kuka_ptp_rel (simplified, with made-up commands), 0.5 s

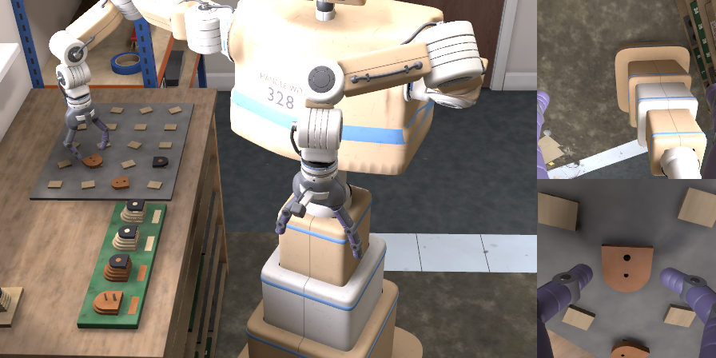R joints 89 114 -117 89 -61 1 -90, 78 -659 853, 0 0 -100, -91 41 0, 56, tips 0 -37 146, 0 36 146. L joints 131 12 -118 88 -72 40 -107, 412 161 1123, 0 0 -100, 0 -100 0, 126, tips 0 75 146, 0 -74 147. Torso joints 552. Base. Camera 1316 558 2022, -69 -38 -61, -46 89 -3

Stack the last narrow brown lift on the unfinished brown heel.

R: PTP_REL {A1 0.35, A2 -0.74, A3 -2.05, A4 -0.46, A5 1.73, A6 0.10, A7 0.34}
R: GRIP(56.7)
